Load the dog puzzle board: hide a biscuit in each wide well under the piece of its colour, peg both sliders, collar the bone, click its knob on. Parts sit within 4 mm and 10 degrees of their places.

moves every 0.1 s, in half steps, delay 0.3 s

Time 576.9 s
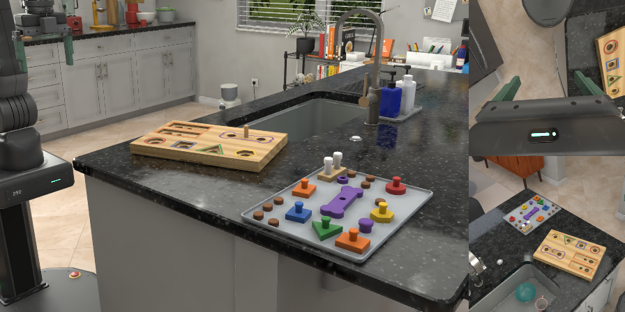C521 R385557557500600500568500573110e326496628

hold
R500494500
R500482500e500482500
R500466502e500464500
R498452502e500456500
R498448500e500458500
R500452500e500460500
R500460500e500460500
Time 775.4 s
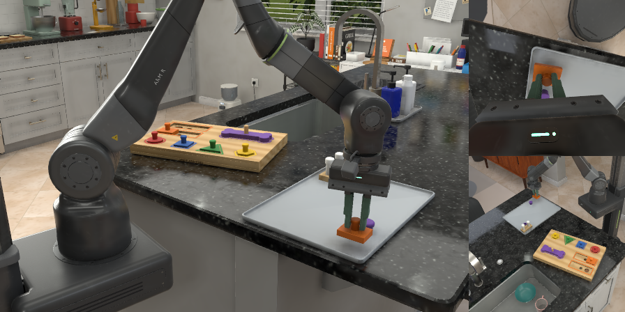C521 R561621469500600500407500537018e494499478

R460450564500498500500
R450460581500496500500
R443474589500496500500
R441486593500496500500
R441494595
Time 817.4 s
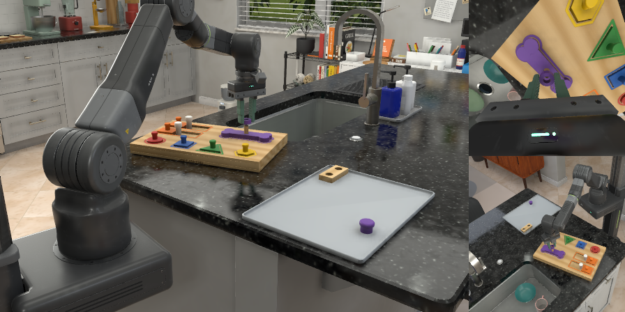C521 R509612621499600500415499447028e463518549

R500498498
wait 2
R502500496
R502506496
R500512496
R500518496
R500522496
R500524498
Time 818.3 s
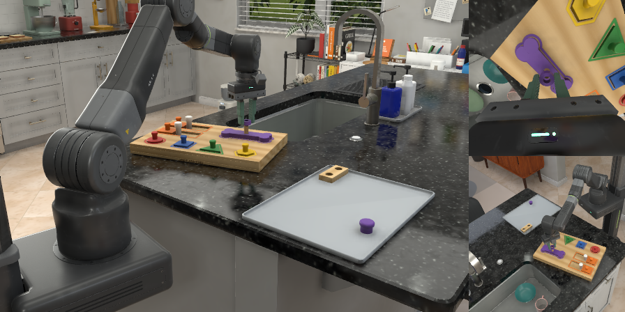C521 R509613621499600500415499447028e463518549

R500520498
R500512498
hold
hold
hold
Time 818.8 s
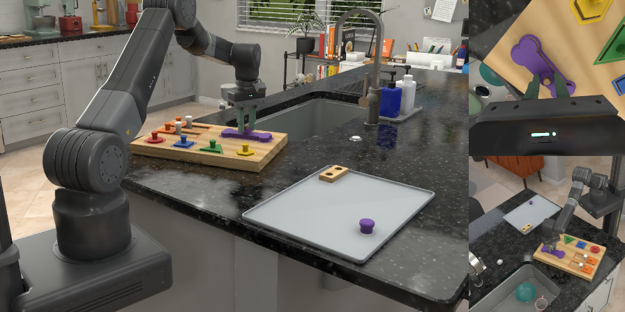C521 R509619621499600500415499447028e463521551

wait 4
R500496496500500498511
hold
R500498498
hold
R500488496
R500470496
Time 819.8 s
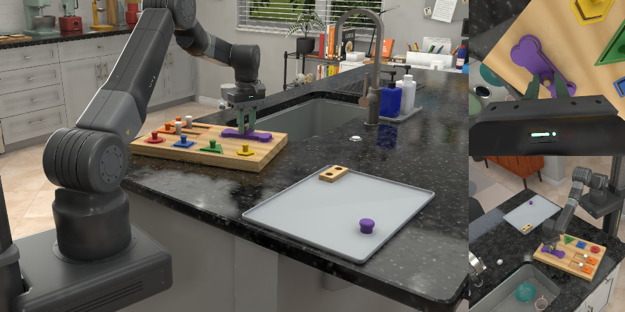C521 R510620621500600500415500447036e463521551

R504460492500502500500
R507462482500504500500
R518470459500508502507
R530476434500514500500
R537482416500518500500
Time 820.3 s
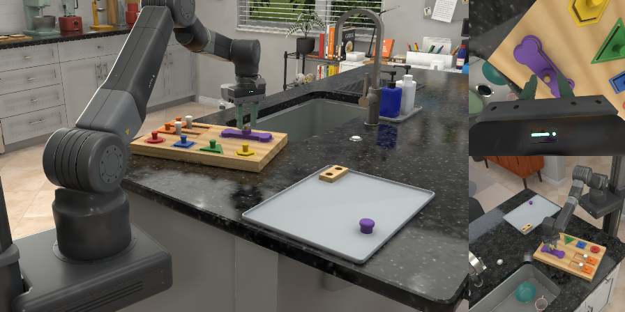C521 R510615620500600500415500447039e463519549

R541488406500520500500
R543494403500522500500
R545496403500522500500
R545498403500522500500
R545498401500520500500
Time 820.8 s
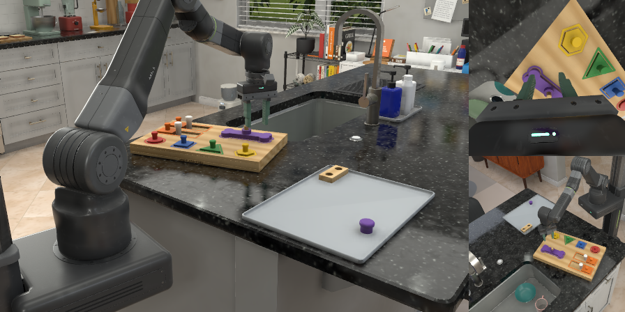C521 R518609602500600500409500459046e466509538

R543498401500520500500
R543498403500522500500
R545498403498522500500
R545498403498520500500
R545498403500520498500
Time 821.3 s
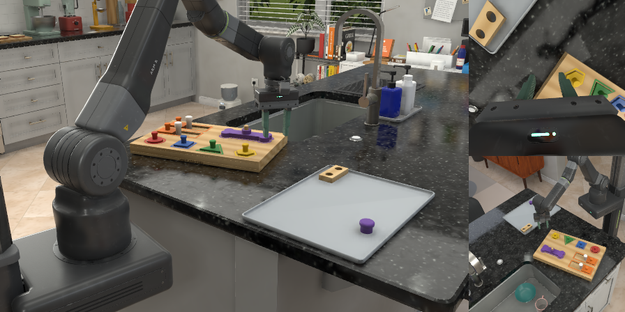C521 R530609576499600501402500479046e471501524

R543498403500522498500
R543498403498522500500
R543500403500520500500
R543500403500520500500
R543498403498522500500
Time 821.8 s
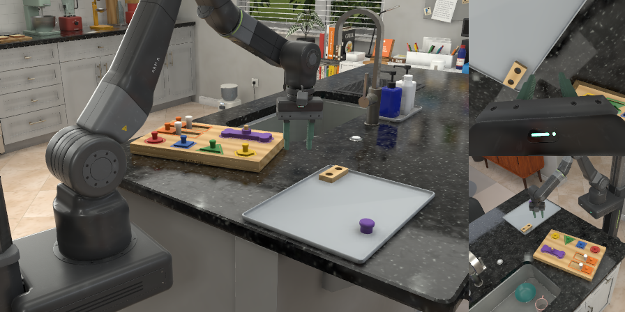C521 R543609549500600501400500499046e476497512

R543498403498522500500
R543498403500520498500
R543500405500520498500
R543502405498522500500
R543510405498522500500
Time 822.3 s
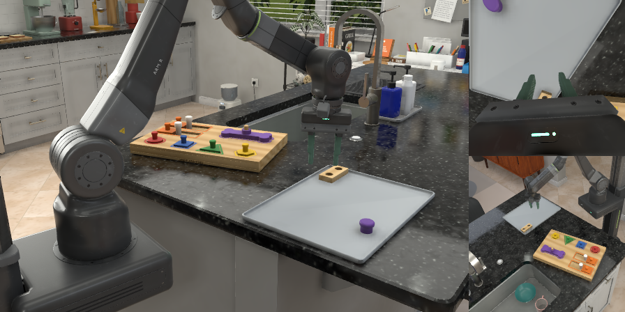C521 R555609522499600500402499520046e483496501

R543518405500520498500
R537530416500518500500
R530542430500516500500
R519548453498510498500
R509542475498506498500
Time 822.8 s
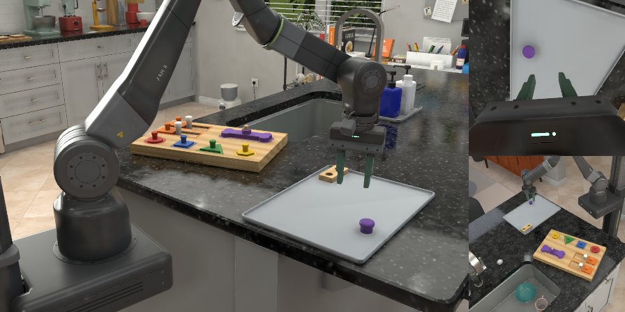C521 R567612496500600501408500539046e492499490

R500526492
R498510500500500500500
hold
R496498500
R496498500
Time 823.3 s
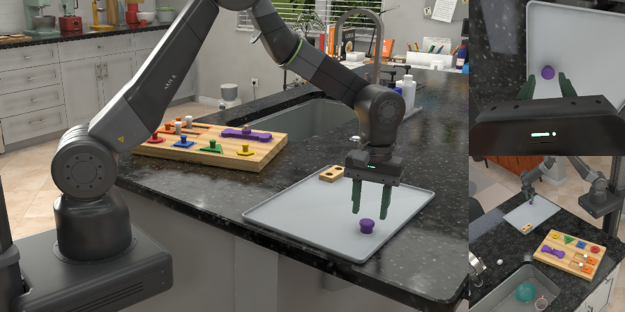C521 R572623485500600500412500547046e501505486

hold
R496502502
R494510502
R496520500
R498522500
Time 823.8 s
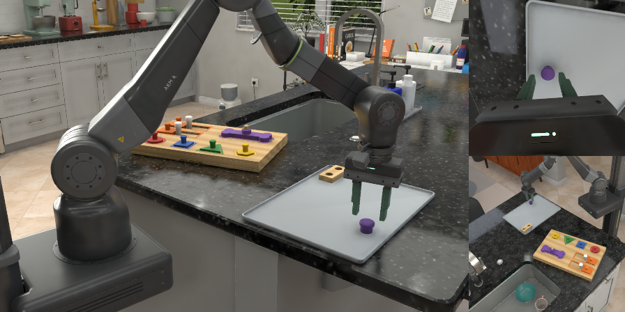C521 R572623485500600500412500547046e501505486

R498520500
R496514500
R496508500
R498504500
hold
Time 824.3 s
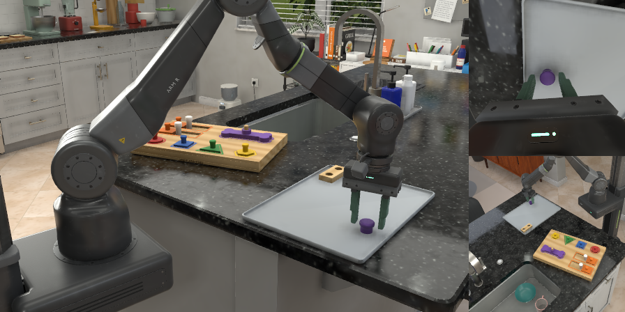C521 R572628485499600500412499547046e503507487

hold
R498498500500500500460
R498498502500500500460
R498498502500500500460
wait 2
R496498500500500498469
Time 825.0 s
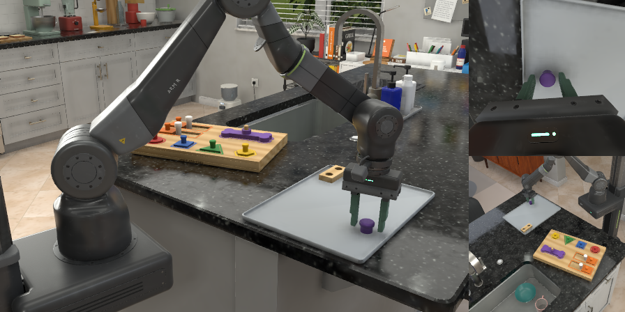C521 R572630485499600500412499547046e504508487

hold
R498492500
R498484500
R498476500
R498472500
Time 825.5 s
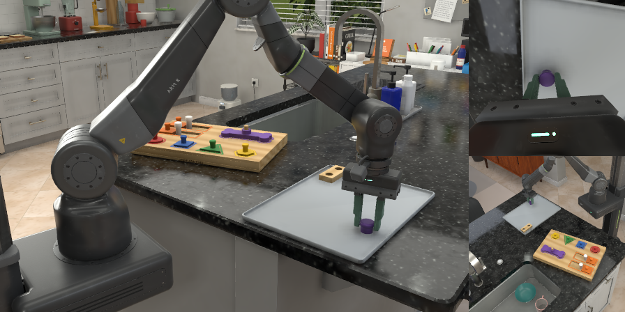C521 R572629485500600500412500547030e504508487

R496476500
R496482500
R498490500
hold
hold
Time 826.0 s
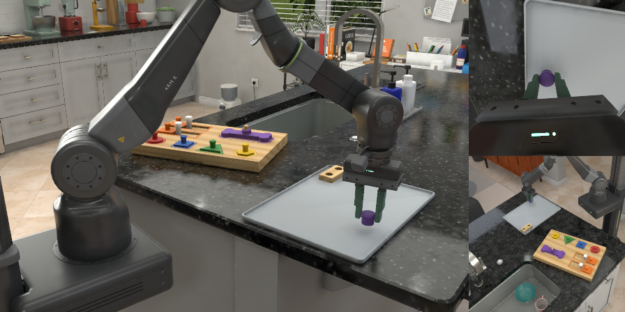C521 R572624485500600500412500547030e501505486

hold
hold
hold
R496498502
R494498502
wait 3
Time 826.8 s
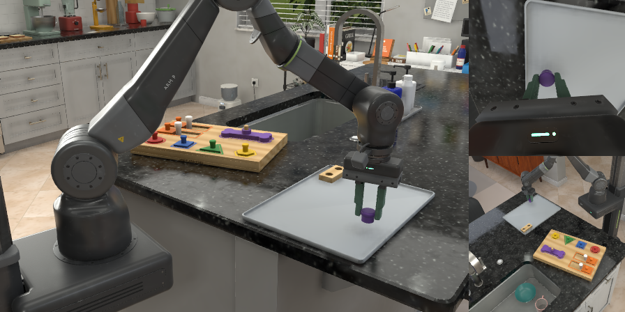C521 R572623485500600500412500547030e501505486

R496478504
R492456508
R483438527
R475430549
R466440570
R459458584
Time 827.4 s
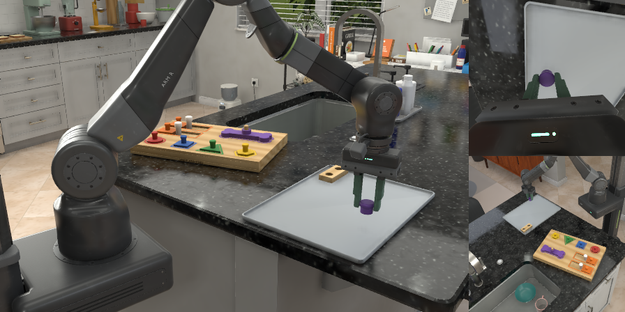C521 R571617487500600500412500547030e498502486

R455476593
R453486597
R451492597
R451496597
R453498595
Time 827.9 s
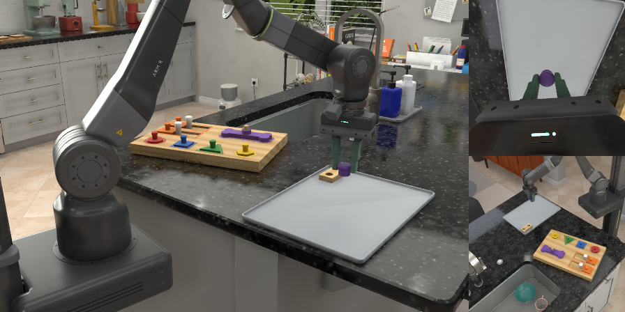C521 R561605509500600500412500547030e486495493

R453498595
R453498597
R453500597
R453500595
R453498595
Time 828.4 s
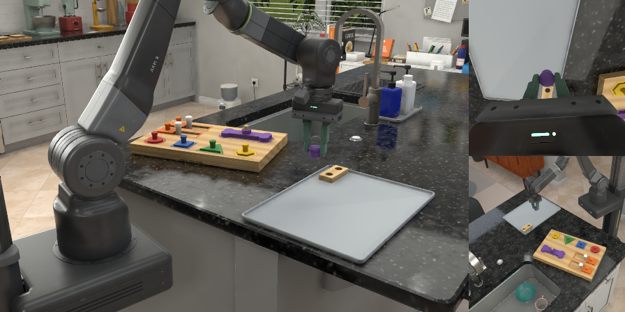C521 R548604536500600500412500547030e478494504

R453498595
R453498595
R453500595
R455498595
R455498595
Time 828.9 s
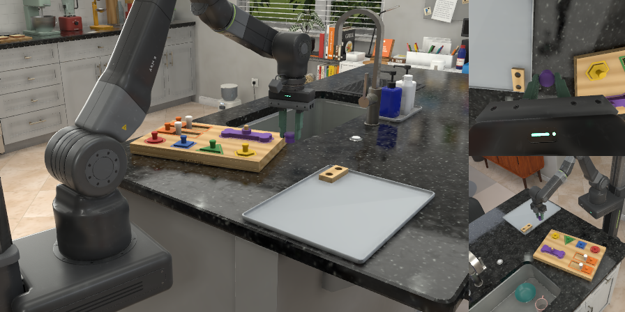C521 R536604563500600499412501547030e472496515

R453498595
R453500595
R455500595
R455502595
R455506593
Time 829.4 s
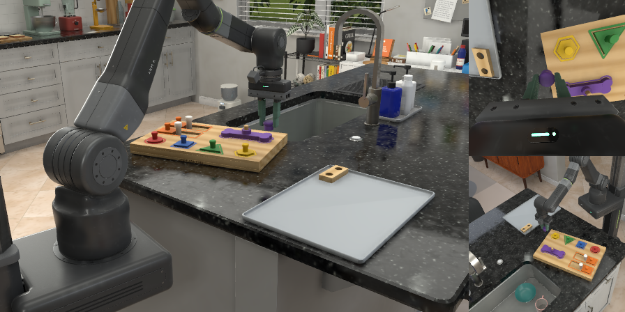C521 R524604590500600500412501547030e467502529

R459512586
R464516574
R475518549
R487518525
R494512508
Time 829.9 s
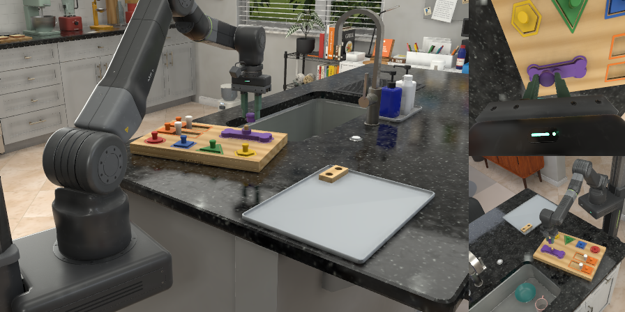C521 R513606613500600499412501547030e463512543

R498504502
hold
R500498498
hold
hold
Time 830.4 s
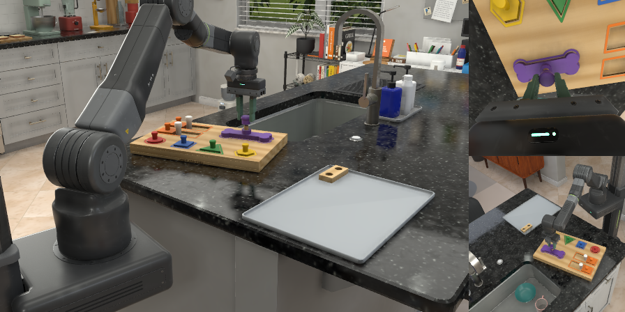C521 R509610621500600500412500547030e462518549

hold
R500498496
R502498494
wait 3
R500498496
R500502496
R500508496
R500512496
R500514496
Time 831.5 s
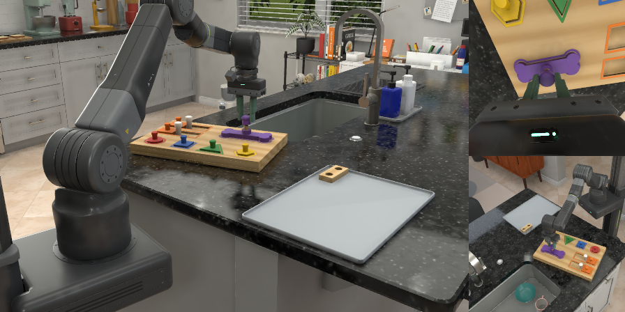C521 R510611621500600500412500547030e462518549

R500518496
R500518498
R500514498
R500520496
R500526496
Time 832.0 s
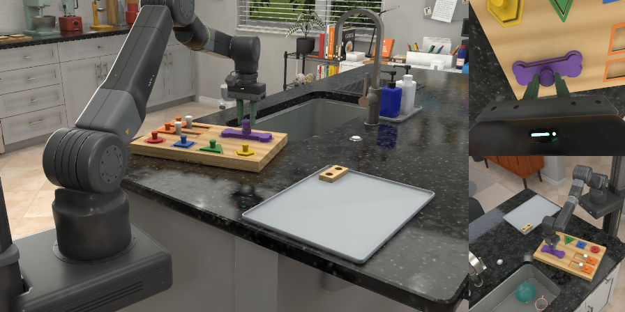C521 R510614621500600500412500547030e463519550

R500526496
hold
hold
R500518496
R500510496
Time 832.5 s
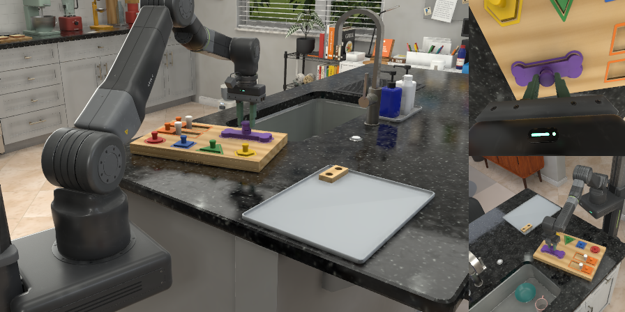C521 R509615621501600501412500547030e463519550

R500502496
R500494496
R500492496
hold
hold
R500494496
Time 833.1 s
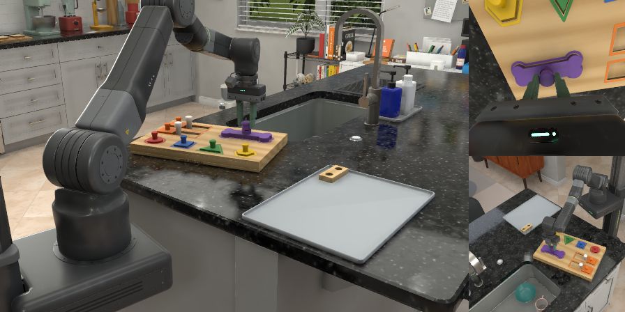C521 R509615621500600500412500547030e463519550

R500496496500500500511
R500498496
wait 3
R500498498
R500496498
R500478498
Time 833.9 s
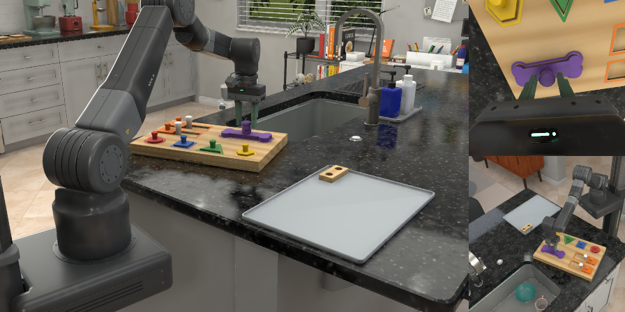C521 R510615621500600500412500547041e463519550

R500454496500500500540
R495432490502500500540
R491418480502500500540
R480416461500500500540
R471424444500500500540
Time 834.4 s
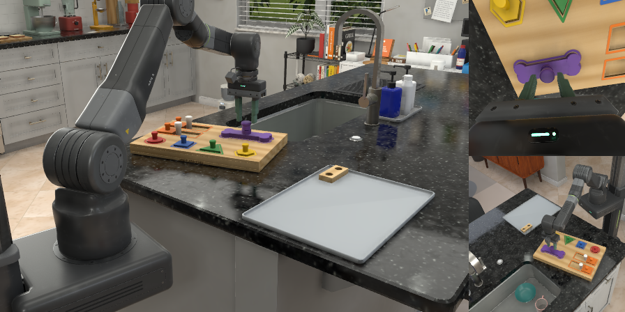C521 R510610621500600500412500547041e462517548

R464436426500500500533
R459450418
R460460420
R462466428
R473476445
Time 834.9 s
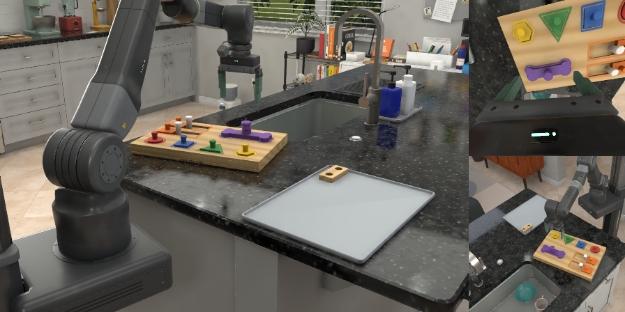C521 R503590609500600501412500547110e456502534

R482484463
R491492480
hold
hold
hold
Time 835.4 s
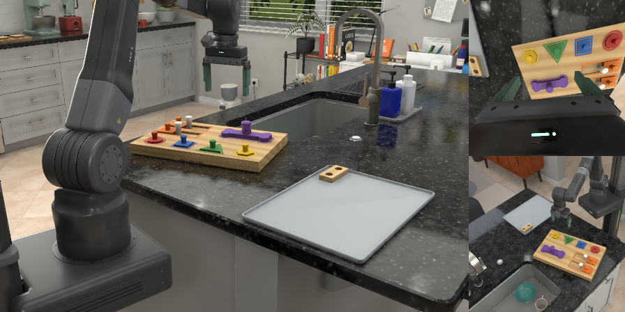C521 R495582593500600501412500547110e449490519

hold
hold
hold
hold
hold
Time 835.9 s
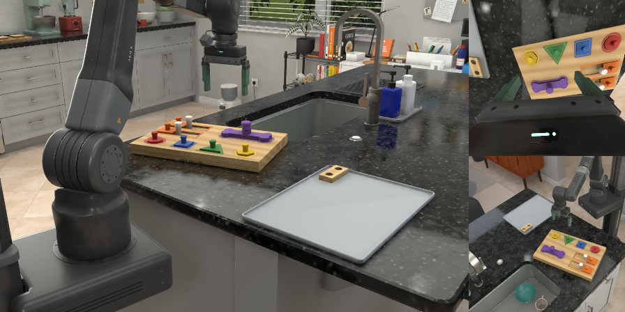C521 R494582592500600500412500547110e448490518

hold
hold
hold
hold
hold
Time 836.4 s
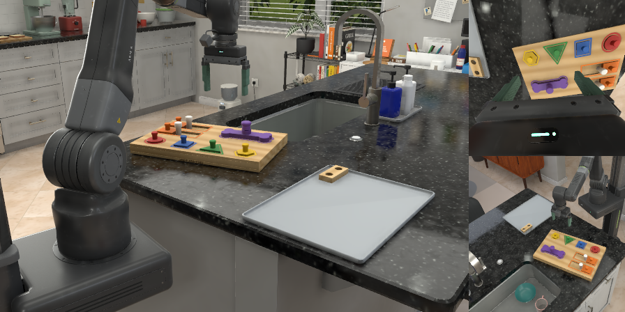C521 R494582592500600500412500547110e448490518

done
